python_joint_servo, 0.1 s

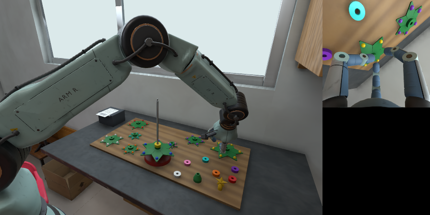R joints 30 45 77 45 43 -87, 621 -241 72, 45 23 -86, 77 38 50, 30, tips 0 -12 132, 25 14 146, -24 14 147. Torso joints 278. Base. Camera -35 -435 482, 73 58 -36, 62 -78 0
arm.servo_j([0.517, 0.785, 1.343, 0.785, 0.742, -1.520])
arm.gripper.move(0.030)
arm.move_thumb(0.000, -0.012, 0.132)
arm.move_index(0.025, 0.014, 0.146)
arm.move_middle(-0.024, 0.014, 0.147)
torso.move(0.278)
base.move(0.000, 0.000, 0.000)

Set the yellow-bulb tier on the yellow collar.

arm.servo_j([0.513, 0.865, 1.189, 0.737, 0.771, -1.429])
arm.gripper.move(0.029)
arm.move_middle(-0.025, 0.014, 0.147)
